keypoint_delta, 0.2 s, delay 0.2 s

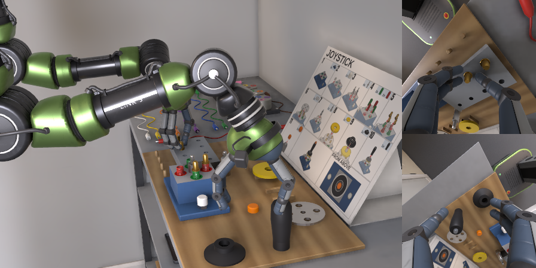R 60 460 819, -7 100 2, -96 -7 28, 76, tips 0 -47 146, 12 46 147, -12 46 147. L -86 546 1308, 1 99 -11, 57 9 82, 21, tips 0 20 146, 12 -19 147, -12 -18 146. Base. Camera 601, -2 37 93, 100 6 0

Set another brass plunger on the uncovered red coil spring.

R500500500504500499496500501t500500500i500500500m500500500 L500500500493500489506502509t500494500i500506500m500505500 B500500500
